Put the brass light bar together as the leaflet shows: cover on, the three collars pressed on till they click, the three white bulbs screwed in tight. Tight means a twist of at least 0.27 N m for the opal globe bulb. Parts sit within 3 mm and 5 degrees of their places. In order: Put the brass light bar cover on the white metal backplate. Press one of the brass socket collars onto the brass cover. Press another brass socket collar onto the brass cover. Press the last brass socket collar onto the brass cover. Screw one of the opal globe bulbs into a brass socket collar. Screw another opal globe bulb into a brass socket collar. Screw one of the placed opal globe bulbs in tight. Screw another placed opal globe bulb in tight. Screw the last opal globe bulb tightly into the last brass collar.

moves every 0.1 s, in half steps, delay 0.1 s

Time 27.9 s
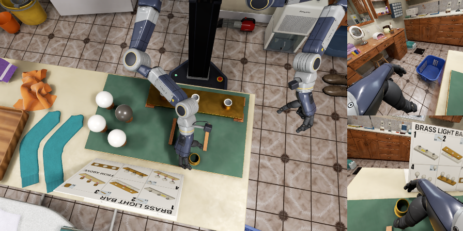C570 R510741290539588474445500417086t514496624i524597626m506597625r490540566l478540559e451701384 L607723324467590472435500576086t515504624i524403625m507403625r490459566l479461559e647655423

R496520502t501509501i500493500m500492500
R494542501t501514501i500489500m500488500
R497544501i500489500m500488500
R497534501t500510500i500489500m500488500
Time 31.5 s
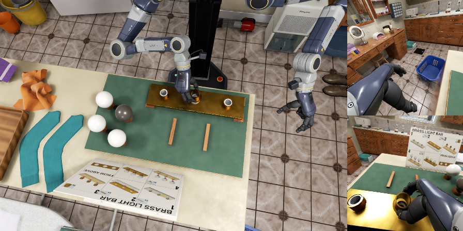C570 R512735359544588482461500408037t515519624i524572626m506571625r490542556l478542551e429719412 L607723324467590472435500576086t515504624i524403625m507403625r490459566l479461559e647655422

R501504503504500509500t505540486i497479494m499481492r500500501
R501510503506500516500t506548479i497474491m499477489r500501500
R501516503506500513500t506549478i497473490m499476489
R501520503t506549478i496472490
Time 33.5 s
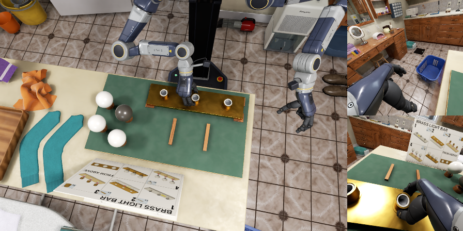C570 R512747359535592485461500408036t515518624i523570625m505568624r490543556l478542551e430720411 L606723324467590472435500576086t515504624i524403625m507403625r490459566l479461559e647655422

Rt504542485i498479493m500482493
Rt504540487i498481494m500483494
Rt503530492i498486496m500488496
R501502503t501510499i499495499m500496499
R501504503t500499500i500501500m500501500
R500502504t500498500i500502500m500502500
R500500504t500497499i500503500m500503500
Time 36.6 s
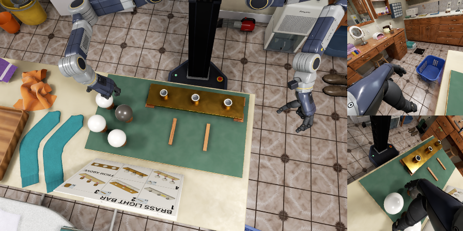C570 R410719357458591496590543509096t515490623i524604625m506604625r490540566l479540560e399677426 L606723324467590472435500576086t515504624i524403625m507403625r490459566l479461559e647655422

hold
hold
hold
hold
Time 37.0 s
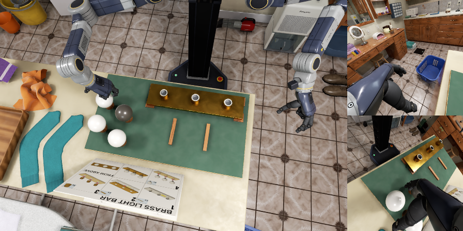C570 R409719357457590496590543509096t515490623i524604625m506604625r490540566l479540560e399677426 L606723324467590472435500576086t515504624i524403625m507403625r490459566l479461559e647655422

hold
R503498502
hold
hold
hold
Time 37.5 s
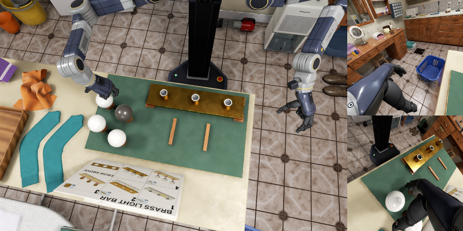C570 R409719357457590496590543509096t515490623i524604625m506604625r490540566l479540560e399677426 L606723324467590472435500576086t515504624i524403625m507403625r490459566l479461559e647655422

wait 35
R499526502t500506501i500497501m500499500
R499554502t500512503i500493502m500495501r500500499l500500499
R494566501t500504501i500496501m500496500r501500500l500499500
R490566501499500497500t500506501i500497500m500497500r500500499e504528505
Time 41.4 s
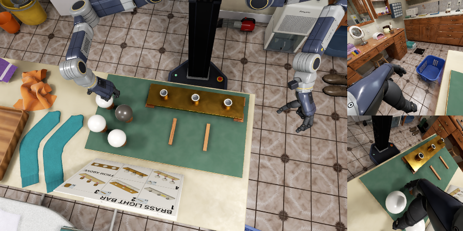C570 R409725357457590496590543509093t515495624i524601625m506603625r490540566l479540559e399680427 L606723324467590472435500576086t515504624i524403625m507403625r490459566l479461559e647655422

R487554501t500512501i499495501m500495500r500500498l500500498
R487538501t500497499i500501499m500499500r499500500l500501500
R492520502r500500501l500500501
Rt500490498
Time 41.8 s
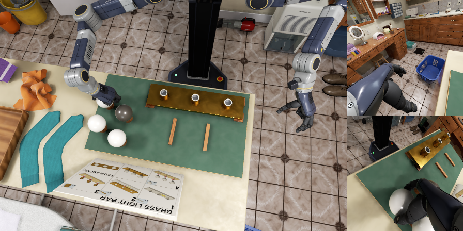C570 R407737356458591496590542509079t515503626i523596626m506598625r490540564l479539558e400685428 L606723324467590472435500576086t515504624i524403625m507403625r490459566l479461559e647655422

Rt500496500
Rt500499500
hold
hold
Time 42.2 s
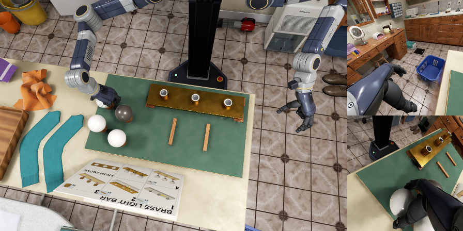C570 R406738356458591496590542509091t515494624i524599625m506599625r490540566l478539560e400686428 L606723324467590472435500576086t515504624i524403625m507403625r490459566l479461559e647655422

Rt500505500i500492500m500494500
Rt500512500i500486500m500488500
Rt500512500i500487500m500488500
Rt500507500i500498500m500495500
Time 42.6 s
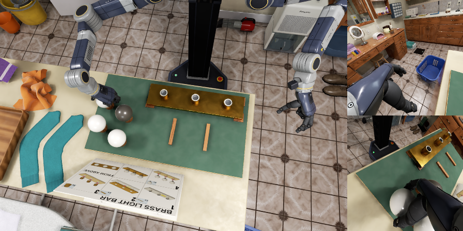C570 R406738356458591496590542509079t515499625i524592625m506594625r490540566l478539560e400686428 L606723324467590472435500576086t515504624i524403625m507403625r490459566l479461559e647655422

Rt500508501i499496501l500500499
Rt501520501i499490501m500493499r500500497l501500498
Rt502530499i499483500m500487498l501500497
Rt502531498m500485498r500500497
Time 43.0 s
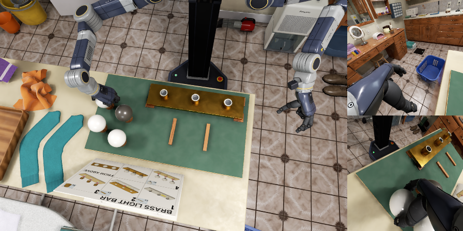C570 R406738356458591496590542509075t515501624i524591625m506591625r490540566l478539559e400686428 L606723324467590472435500576086t515504624i524403625m507403625r490459566l479461559e647655422

R501490503i499483499r500500497l501501497
R501468503r500500497
R501442503500498500500r500500497l501501498
R500414504500484500500r500500497l500500498e494452491
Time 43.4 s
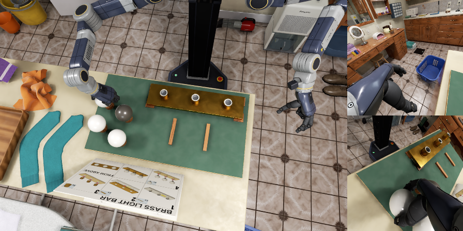C570 R406735356458591496590542509073t515502625i524590625m506590625r490540561l479540556e400685428 L606723324467590472435500576086t515504624i524403625m507403625r490459566l479461559e647655422

R514404504500472500500e494436487
R558426502500464500500r500501497l500500498e499442483
R597456500500462500500e506454473
R614480500502462501500e510460466
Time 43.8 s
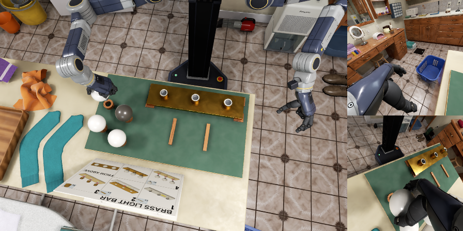C570 R412717356460591488587542526073t515502625i524590625m506590625r490540559l479540553e399673426 L606722324467590472435500576086t515504624i524403625m507403625r490459566l479461559e647655422

R619492500500462500500t502531498r499501499l500501499e516476456
R619498500500462500500e523494449
R617498499500464500500e529500440
R616498501500464500500i498483500r500501499l500501499e535502434
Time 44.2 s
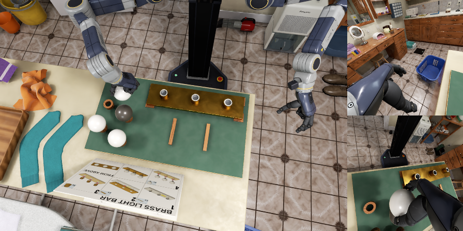C570 R438715355465591477575542550073t515502625i524590625m506590625r490541557l479541552e402667416 L606723324467590472435500576086t515504624i524403625m507403625r490459566l479461559e647655422

R618498502501462498500e543498433
R619498500501462498500e554494427
R617498499498462499500e561496427
R616498501498462499500e570502428
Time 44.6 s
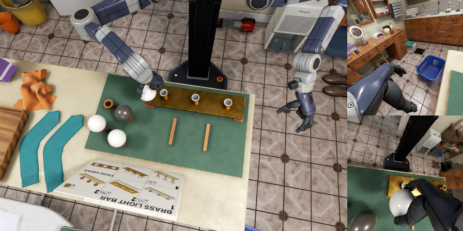C570 R465714355473591468558542570073t515502625i524590625m506590625r490542556l478542551e412667401 L606723324467590472435500576086t515504624i524403625m507403625r490459566l479461559e647655422

R616498501501462498500e578498431
R614498500501462498500e583496437
R615498498498462499500e592492442
R615498498498462499500e600494448
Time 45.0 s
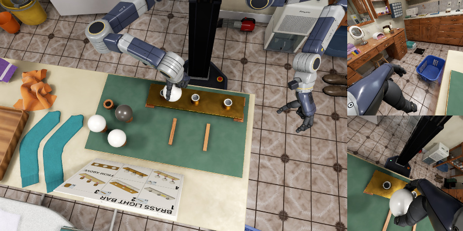C570 R492714354483591462535542584073t515502625i524590625m506590625r490542556l478542551e429666386 L606723324467590472435500576086t515504624i524403625m507403625r490459566l479461559e647655422

R614496500498462499500e607496455
R614498500498462499500e608496465
R614498500500462500500e614496473
R614500500500462500500e614494485
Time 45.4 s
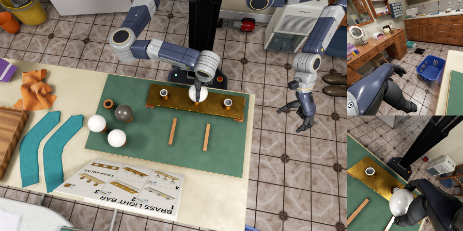C570 R519714353495591458509542590073t515502625i524590625m506590625r490542556l478542551e452665376 L607723324467590472435500576086t515504624i524403625m507403625r490459566l479461559e647655423

R607506500499464497500e611500493
R594510498499468497500e602504501
R574518500498474499500e581506507
R547524501498482499500e552510507
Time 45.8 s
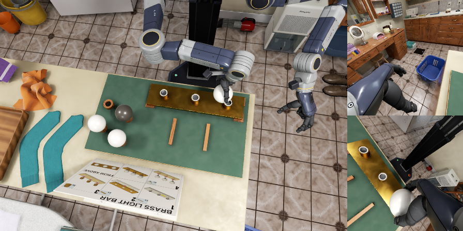C570 R543715352507591459484542590073t515502625i524590625m506590625r490542556l478542551e477664374 L607723324467590472435500576086t515504624i524403625m507403625r490459566l479461559e647655422

R522522502498490499500
R506512502
R501504503498498499500
hold
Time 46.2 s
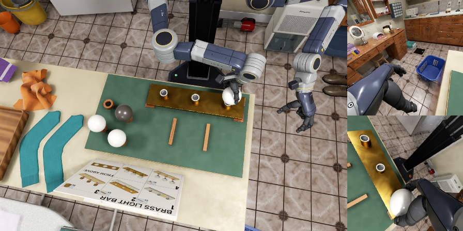C570 R551720352510591459476542587073t515502625i524590625m506590625r490542556l478542551e484666375 L607723324467590472435500576086t515504624i524403625m507403625r490459566l479461559e647655422

R498498503
hold
hold
R496498502
R493498503
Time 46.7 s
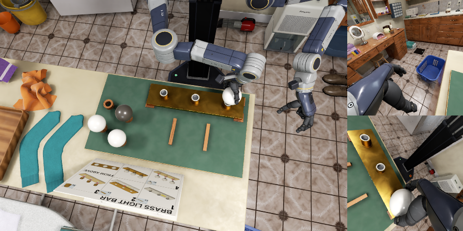C570 R551720352511590459476543587073t515502625i524590625m506590625r490542556l478542551e484666375 L607723324467590472435500576086t515504624i524403625m507403625r490459566l479461559e647655422

hold
R498498503
hold
hold
R500502507497500501500
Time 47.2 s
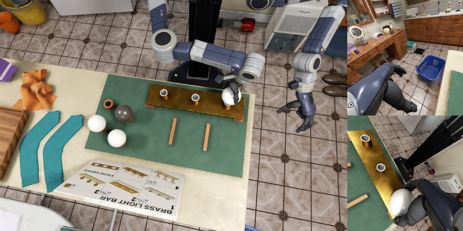C570 R550720352511590459476543587073t515502625i524590625m506590625r490542556l478542551e484666375 L607723324467590472435500576086t515504624i524403625m507403625r490459566l479461559e647655422

R499508513493500500500
R499516513
R497518508
R498520503498500499500
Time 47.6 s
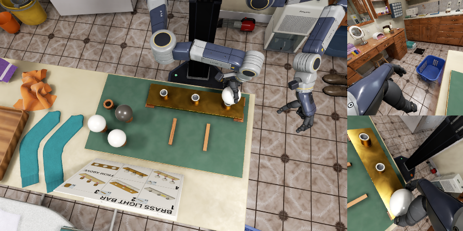C570 R551722353511589456476545586073t515502625i524590625m506590625r490542556l478542551e483667375 L607723324467590472435500576086t515504624i524403625m507403625r490459566l479461559e647655422

R499520502
R499514502
hold
hold
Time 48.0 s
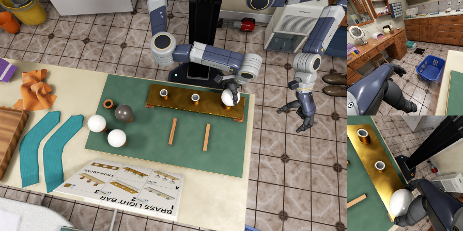C570 R551726353511589455476546585073t515501625i524589625m506589625r490542556l478542551e483669375 L607723324467590472435500576086t515504624i524403625m507403625r490459566l479461559e647655422

R502500504500550500500t501530498i498485499m500488499r500501500e504496500
R507500504500600500500
R509502501499616502500t502528499i498486500m500489500
R508500498497616501500t503527499i499487500e498500499
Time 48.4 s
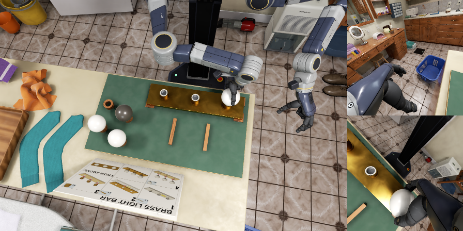C570 R551726353494589455508545589073t514501624i524589625m506589625r490543556l478542551e483669375 L607723324467590472435500576086t515504624i524403625m507403625r490459566l479461559e647655422

R507500497497618501500m500490500
R503502495500618500500m500490499
R502502494499616502500e485494498
R500502493498616503500t504526499i498488500
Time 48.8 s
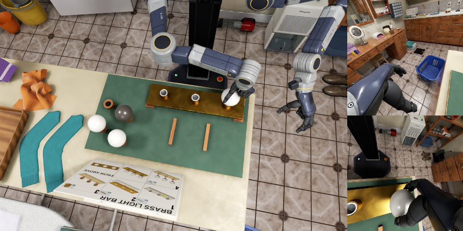C570 R552726353461589478574545550074t513501624i524589625m506590625r490543556l478542551e482670375 L607723324467590472435500576086t515504624i524403625m507403625r490459566l479461559e647655423

R495502492499618502500
R493502493499618502500e479492496
R492502495498618503500e479480499
R489502495498618503500e485484498
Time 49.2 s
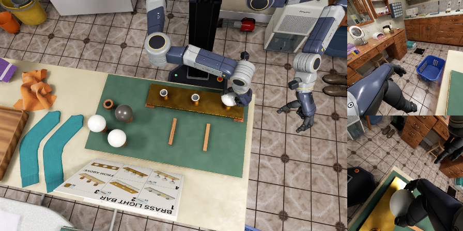C570 R552726352457589517585546474074t514501624i524590625m506590625r490543556l478542551e477668374 L607723324467590472435500576086t515504624i524403625m507403625r490459566l479461559e647655422

R487502499501618503500e487488499
R486502500502618504500e493486500
R486502503502616504500t504525499e497488501
R486502507502616504500e502488501
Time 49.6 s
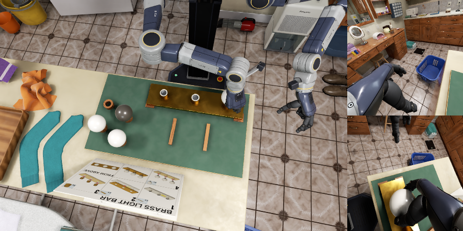C570 R551727351486589544532546417074t514501625i524590625m506590625r490543556l478542551e473664374 L607723324467590472435500576086t515504624i524403625m507403625r490459566l479461559e647655422

R486502510502618504500e506488502
R488502511503618502500e509496501
R490502512503616502500e516498501
R491502513503616502500e519506500
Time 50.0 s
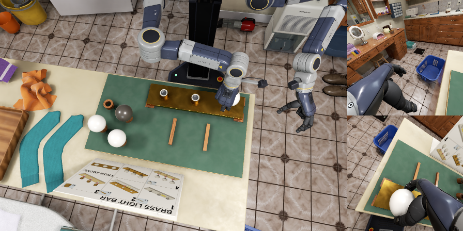C570 R550727351526589538455546423074t516501625i524590625m506590625r490543556l478542551e473662374 L607723324467590472435500576086t515504624i524403625m507403625r490459566l479461559e647655422

R495502516502618501500e521506501
R496502517503610499500t500525499e516508501
R497502512503566499500e512508500
R498502506503522499500
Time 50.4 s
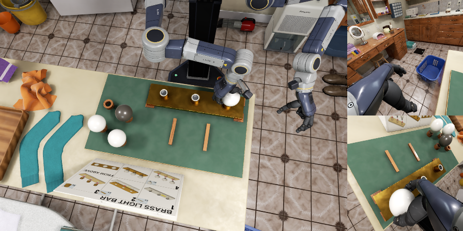C570 R550727352546589505413546485074t517501625i524590625m506590625r490543556l478542551e476662374 L607723324467590472435500576086t515504624i524403625m507403625r490459566l479461559e647655422

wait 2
Rt500519500i499490500m500493500
Rt500506500i500497500m500497500
Rt500499500i500501500m500501500
Rt500498500i500502500m500502500
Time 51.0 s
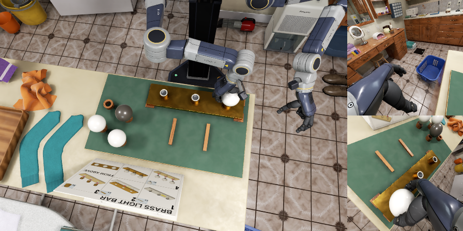C570 R550727352546589501411546494074t516501624i524590625m506590625r490543556l478542551e477663374 L607723324467590472435500576086t515504624i524403625m507403625r490459566l479461559e647655422

Rt500497500i500504500m500504500
R498498503t500497500i500504500m500505500
Rt499490499i499509501m500513500r500498503l500498504
Rt499493499i499507501m500511500r500497504l500499503
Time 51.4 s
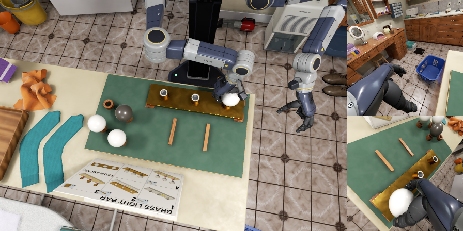C570 R550727353546589502412546494082t517497624i524594625m506594625r490543556l478542551e477663374 L607723324467590472435500576086t515504624i524403625m507403625r490459566l479461559e647655422

Ri500507499r500498506l501498506
Ri500503499
R496494502r500500503l500500503
R487476501r500500502l500500502
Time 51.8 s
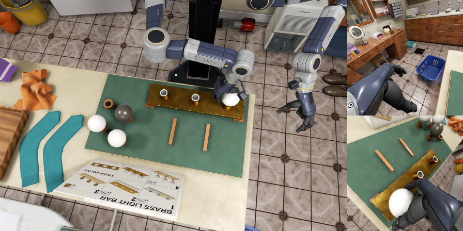C570 R550727353547588502412547494096t516490624i523601626m506604625r490540562l479539557e477663374 L607723324467590472435500576086t515504624i524403625m507403625r490459566l479461559e647655422

R480452501500498500500r500500502l500500502
R478422500500490500500r500500502
R475406498500478500500r500500502e480450506
R444428490500468500500e451458506
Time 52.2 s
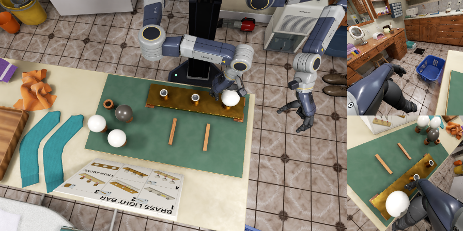C570 R546717352546589503412546491096t516490623i523602626m506604625r490540565l478539559e473658374 L607723324467590472435500576086t515504624i524403625m507403625r490459566l479461559e647655422

R408462481499462502500e416478508
R386490477500460500500e399492514
R383504475500460500500e397502520
R384508478500460500500e403506526
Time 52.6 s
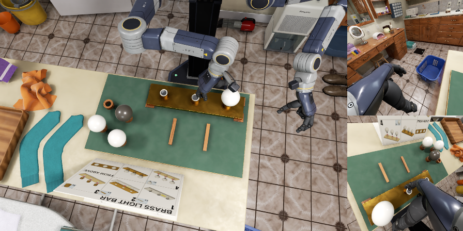C570 R529707349543589516417546467096t516490623i523602625m506604625r490540566l478539559e456652377 L607723324467590472435500576086t515504624i524403625m507403625r490459566l479461559e647655422

R385508479501460503500e408508532
R385508479501460503500e414508538
R384508478500460500500e418510543
R384508478500460500500e422512547
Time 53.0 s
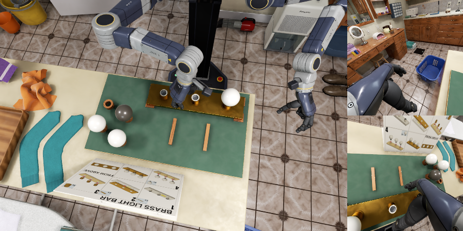C570 R503709344536589528431545444096t516490623i523602625m506604625r490540566l478539559e435653384 L607723324467590472435500576086t515504624i524403625m507403625r490459566l479461559e647655423

R384508478499458502500e431514548
R384508478497458501500e442514546
R385506479497460501500e446516546
R385508479499460502500e458516540
